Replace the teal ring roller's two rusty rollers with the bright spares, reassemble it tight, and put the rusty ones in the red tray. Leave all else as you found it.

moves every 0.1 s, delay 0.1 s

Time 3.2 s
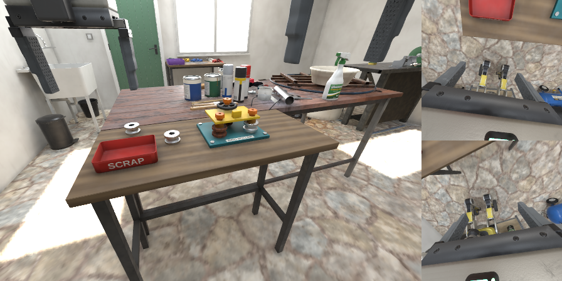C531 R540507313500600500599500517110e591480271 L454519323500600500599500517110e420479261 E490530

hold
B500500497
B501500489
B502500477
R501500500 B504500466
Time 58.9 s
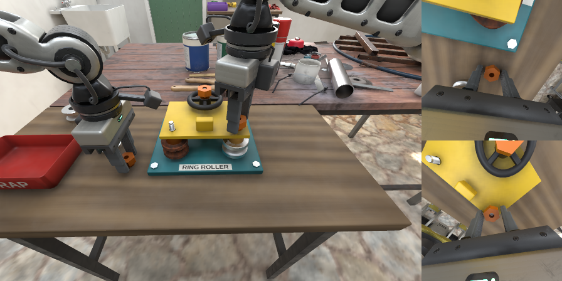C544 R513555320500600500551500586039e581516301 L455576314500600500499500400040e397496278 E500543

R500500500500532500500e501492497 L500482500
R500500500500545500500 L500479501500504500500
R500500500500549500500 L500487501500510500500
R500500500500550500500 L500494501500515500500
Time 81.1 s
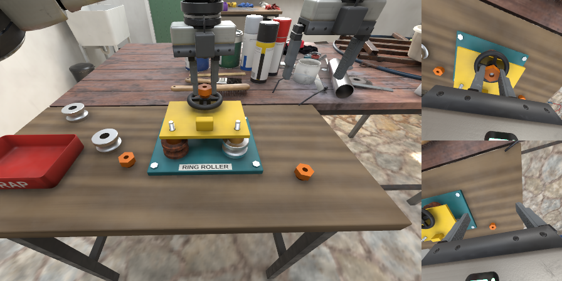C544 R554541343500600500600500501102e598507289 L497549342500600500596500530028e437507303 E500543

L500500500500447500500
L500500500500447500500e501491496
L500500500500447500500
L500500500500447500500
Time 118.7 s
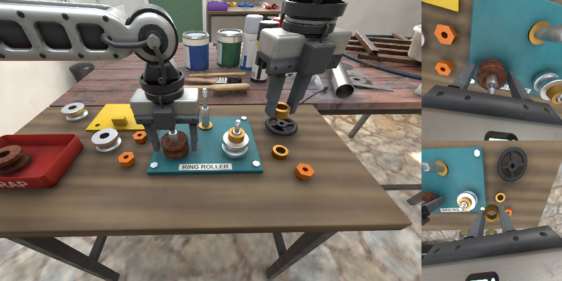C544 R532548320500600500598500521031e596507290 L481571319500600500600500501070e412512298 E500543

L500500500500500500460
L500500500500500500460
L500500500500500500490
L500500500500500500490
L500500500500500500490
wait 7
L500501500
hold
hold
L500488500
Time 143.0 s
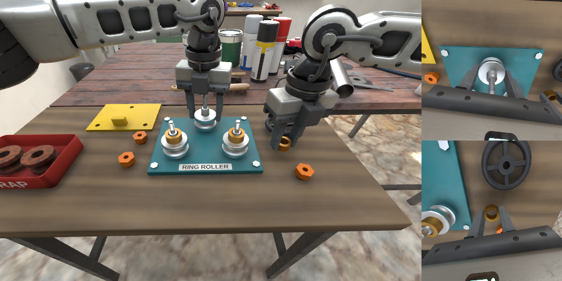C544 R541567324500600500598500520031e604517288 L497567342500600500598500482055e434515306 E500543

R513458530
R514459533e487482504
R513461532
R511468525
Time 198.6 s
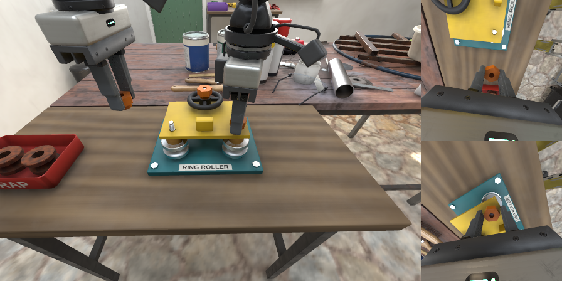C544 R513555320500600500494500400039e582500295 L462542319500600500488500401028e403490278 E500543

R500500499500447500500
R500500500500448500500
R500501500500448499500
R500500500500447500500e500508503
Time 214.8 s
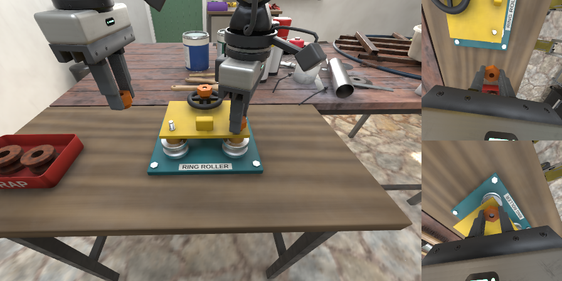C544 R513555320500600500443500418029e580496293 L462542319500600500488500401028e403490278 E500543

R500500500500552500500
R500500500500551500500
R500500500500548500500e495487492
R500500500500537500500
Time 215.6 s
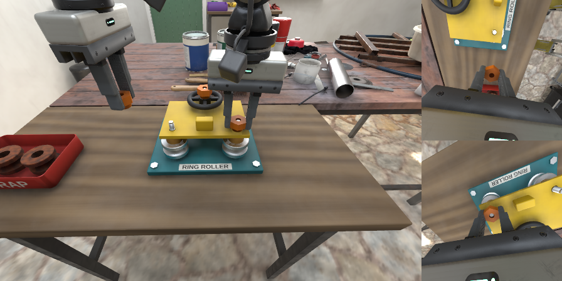C544 R513556320500600500402500519029e577488289 L462542319500600500488500401028e403490278 E500543

R500500500500517500500
R500500500500518500500
R500500500500518500500
R500500500500514500500
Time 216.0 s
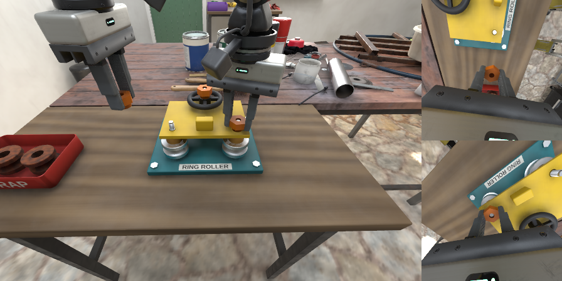C544 R513556320500600500409500541029e577487288 L462542319500600500488500401028e403490278 E500543

R500500500500500500500
hold
hold
hold
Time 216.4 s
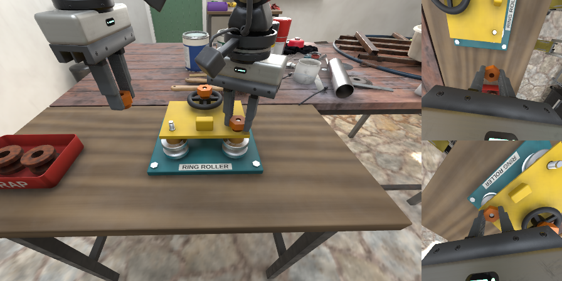C544 R513556320500600500411500546029e577487288 L462542319500600500488500401028e403490278 E500543

hold
R500500500500498500512
hold
R500500500500498500500
R500493500 L507500500
R500481500500499500504 L518500500
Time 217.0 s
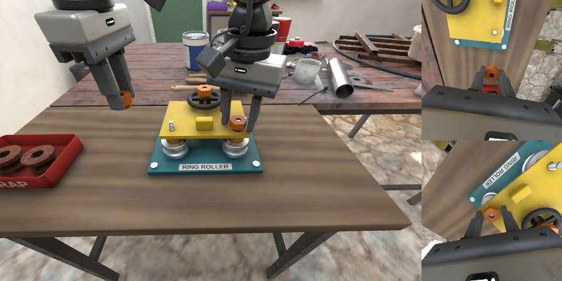C544 R514555320500600500410500544041e577486288 L463542319500600500488500401028e404490279 E500543

R509474500 L528500500
R523475499500500500504 L535500501
R535479499 L534500501
R542485499500500500504 L526500500
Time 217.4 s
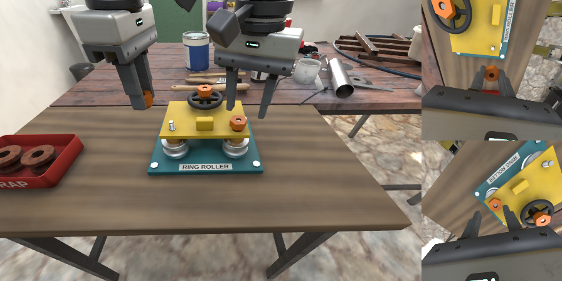C544 R520545319500600500410500544049e584485282 L476542319499600500488500401028e414487284 E500543

R544489499 L515500500
R545490499500500500504e531506480 L506500501
R545489499e529506479
R545489499500500499503
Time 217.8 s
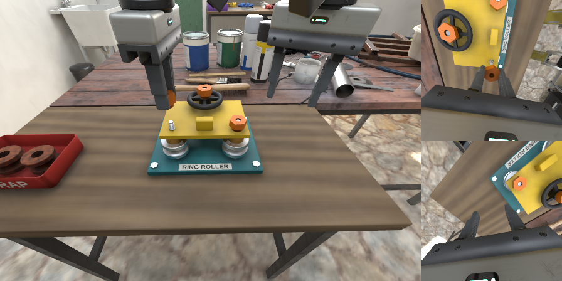C544 R540539319499600500410499544057e599488273 L481542319500600500488500401028e417486285 E500543

R544490499
R543490499
R536491499
R527493499
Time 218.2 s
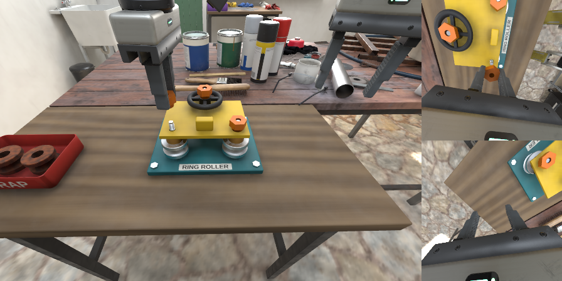C544 R559535318500600501410500544060e609493266 L481542319500600500488500401028e417486285 E500543

R516496500
R506499500
hold
hold
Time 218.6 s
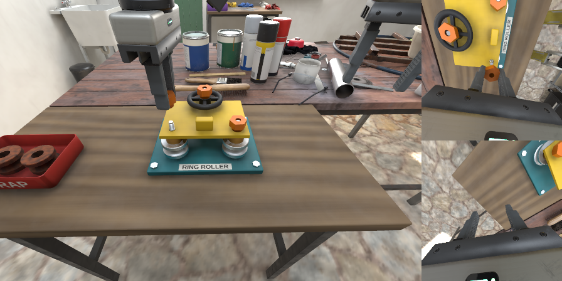C544 R565533318500600500410500544060e611494264 L481542319500600500488500401028e417486285 E500543

L500514500
L500527500
L499525500
L500515500
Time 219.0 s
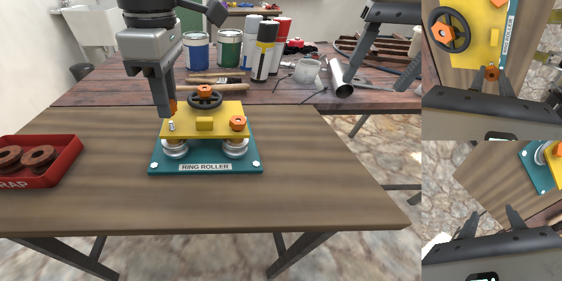C544 R565533318500600500410500544060e611494264 L481549319499600500488500401028e417489287 E500543

L500512500
L500511500
L500507500
hold
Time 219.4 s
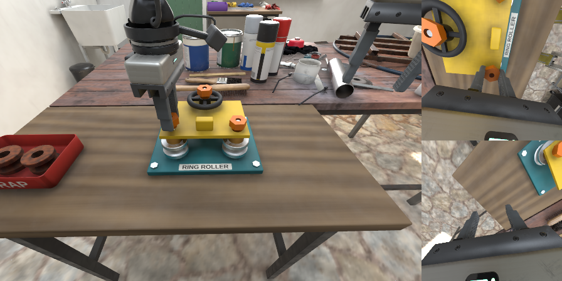C544 R565533318500600500410500544060e611494264 L481554319500600500488500401028e416490288 E500543

hold
L500500500500522500500
L500500500500543500500
L500500500500550500500e496510505
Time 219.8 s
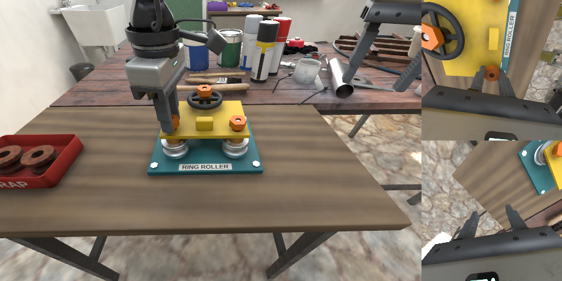C544 R565533318500600500410500544060e611494265 L481554319500600500466500406028e415493290 E500543

L500500500500551500500
L500500500500551500500
L500500500500550500500
L500500500500551500500
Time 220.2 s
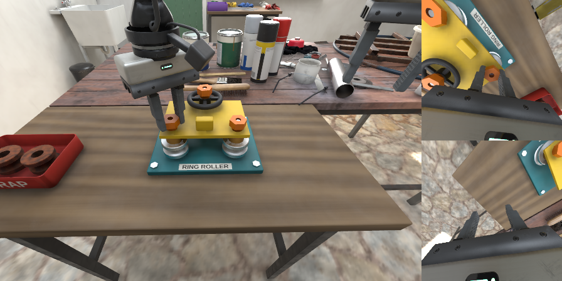C544 R565533318500600500410500544060e611494265 L481554319500600500410500456028e414498292 E500543

L500500500500551500500
L500500500500551500500e499508504
L500500500500551500500
L500500500500551500500
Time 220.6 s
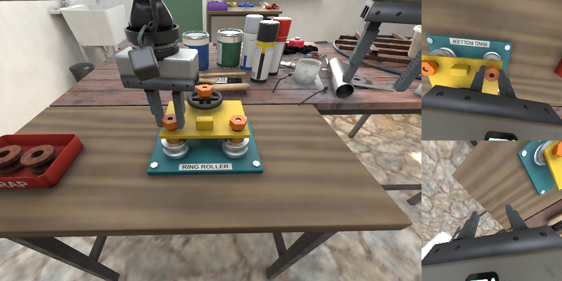C544 R565533318500600500410500544060e611494265 L481554319500600500405500532028e413502294 E500543

L500500500500551500500
L500500500500551500500
L500500500500551500500e501508504
L501500500500551500500
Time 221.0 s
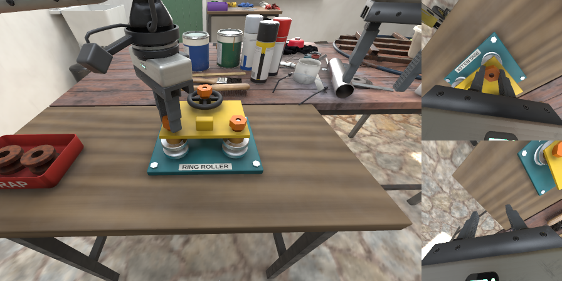C544 R565533318500600500410500544060e611494264 L481554319500600500455500589028e413507296 E500543

L501500500500551500500
L501500500500551500500
L501500500500551500500e500507503
L500500499500551500500
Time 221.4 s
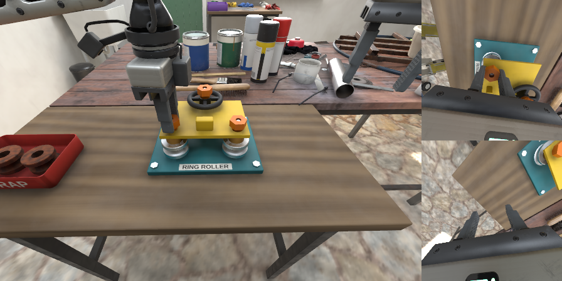C544 R565533318500600500410500544060e611494265 L481554319500600500530500595028e413511298 E500543

L500500499500551500500
L500500499500551500500
L501500499500551500500
L500500499500551500500e502505502
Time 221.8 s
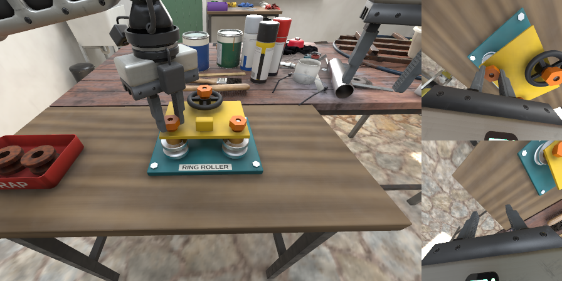C544 R565534318500600500410500544060e611494264 L481555319500600500588500547028e413515299 E500543

L500500499500551500500e500501500
L500500499500551500500e499495498
L500500499500551500500
L500500499500551500500
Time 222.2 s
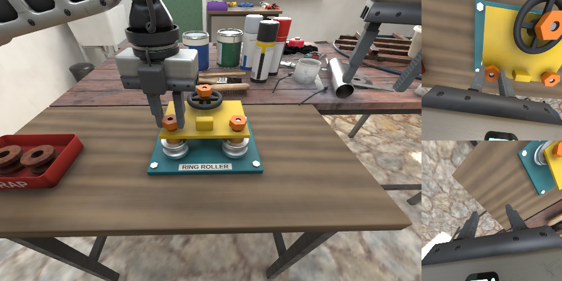C544 R565533318500600500410500544060e611494264 L481555319500600500596500472028e413515299 E500543

L500500499500548500500
L500500499500530500500
hold
hold
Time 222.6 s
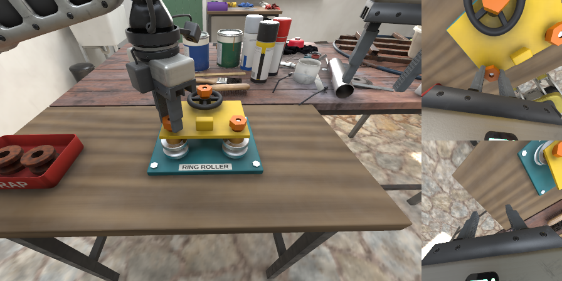C544 R565534318500600500410500544060e611494264 L481555319500600500567500425028e414517300 E500543

hold
L500500499500500500510
hold
hold
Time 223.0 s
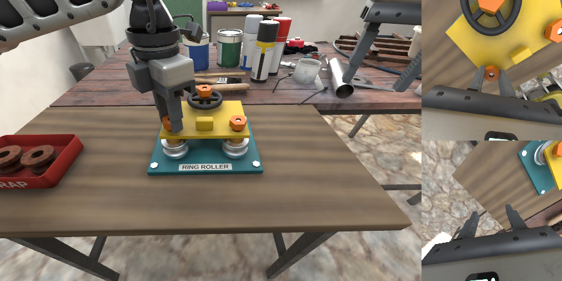C544 R565534318500600500410500544060e611494265 L481555319500600500566500425038e414518300 E500543

hold
L499500501500487500500e499495498
L500500500500466500500
L500500500500452500500
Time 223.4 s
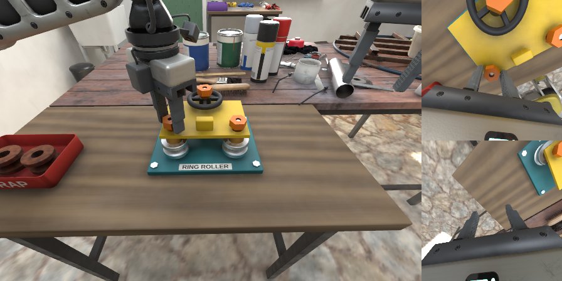C544 R565533318500600500410500544060e611494265 L481554319500600500582500443038e413516300 E500543

L500500500500448500500
L500500500500447500500e499490497
L500500500500447500500
L500500500500447500500
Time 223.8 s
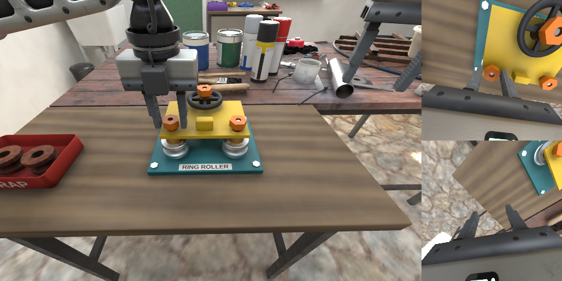C544 R565534318500600501410500544060e611494265 L481555319500600500598500519038e413512299 E500543

L500500500500447500500
L500500500500448500500e500490496
L500500500500448500500
L500500500500447500500
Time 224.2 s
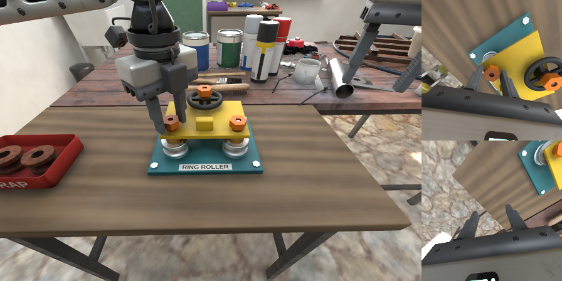C544 R565534318500600500410500544060e611494265 L481555319499600500554501584038e413508297 E500543

L500500500500447500500e499490495
L500500500500447500500
L500500500501447500500
L500500500500447500500
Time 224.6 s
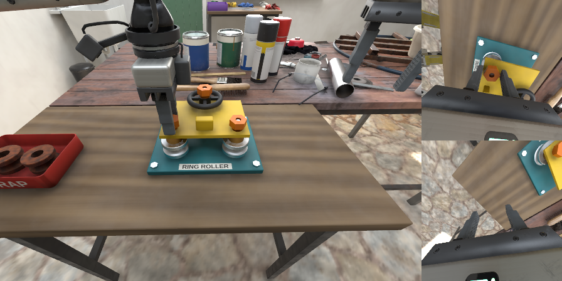C544 R565533318500600500410500544060e611494265 L481555319500600500477500597038e413504295 E500543

L500500500500448500500e501488495
L500499500500448500500
L500500499500447500500
L500500500500447500500
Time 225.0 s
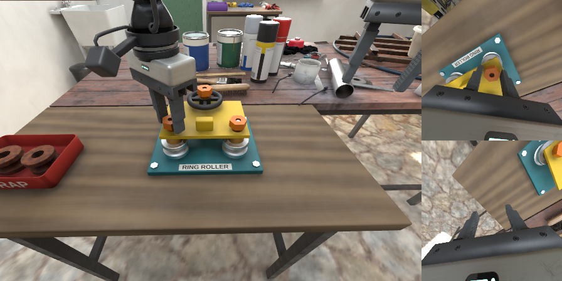C544 R565534318500600500410500544060e611494265 L481555319500600500414500551038e414500293 E500543

L500500500500447500500e503486493
L500500500500447500500
L500500500500448500500
L500500500500448501500
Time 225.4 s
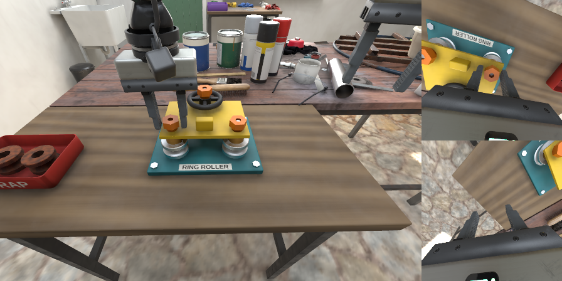C544 R565534318500600500410500544060e611494265 L481555319500600500404500473038e415494290 E500543

L500500500500447501500
L500499500500447500500e506485491
L500500500500447500500
L500500500500459500500
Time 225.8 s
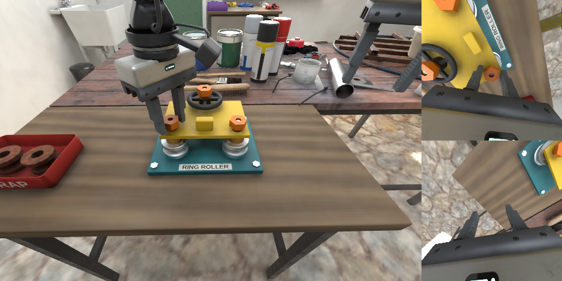C544 R565533318500600500410500544060e611494265 L481555319500600500453500412038e418488287 E500543

L500500500500481500500
hold
L500500500500500500500
L500500500500500500461
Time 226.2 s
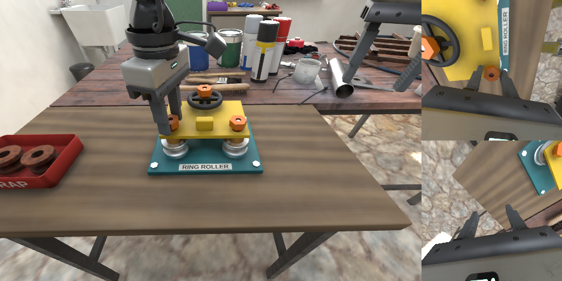C544 R565533318500600500410500544060e611494265 L481555319500600500469500405038e418487286 E500543

hold
hold
hold
L500500500500512500500
L500500500500532500500
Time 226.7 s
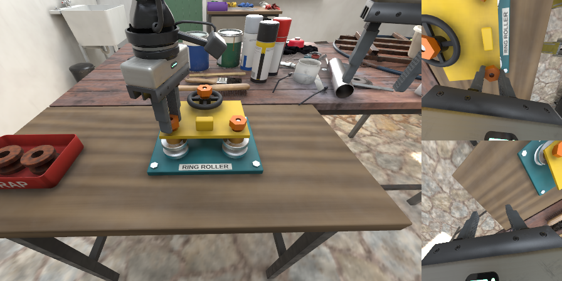C544 R565533318500600500410500544060e611494265 L481555319500600500467500406028e418487287 E500543

L500500500500546500500
L500500500500550500500
L500500500500551500500
L500500500500551500500e496510505
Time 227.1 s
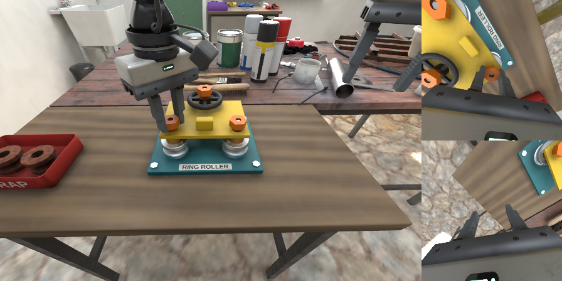C544 R565533318500600500410500544060e611494265 L481555319500600500415500448028e415493290 E500543

L500500500500551500500
L500500500500551500500
L500500500500551500500
L500500500500550500500
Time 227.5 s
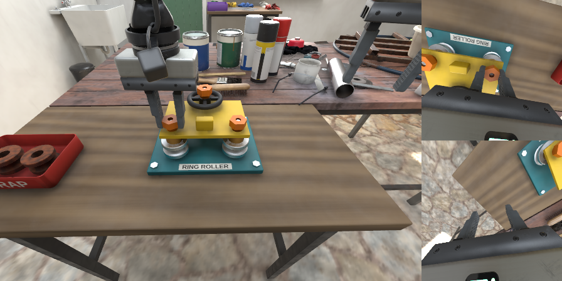C544 R565533318500600500410500544060e611494265 L481555319500600500403500523028e414498293 E500543

L500500500500550500500e498509504
L500500500500551500500
L500500500500551500500
L500500500500551500500
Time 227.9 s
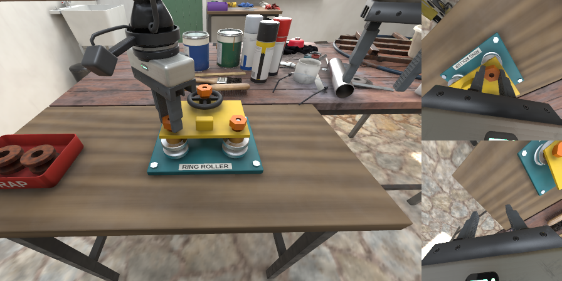C544 R565533318500600500410500544060e611494265 L481555319500600500446500584028e413503295 E500543

L500500500500551500500e499508504
L500500500499551500500
L500500500500551500500
L500500499500550500500
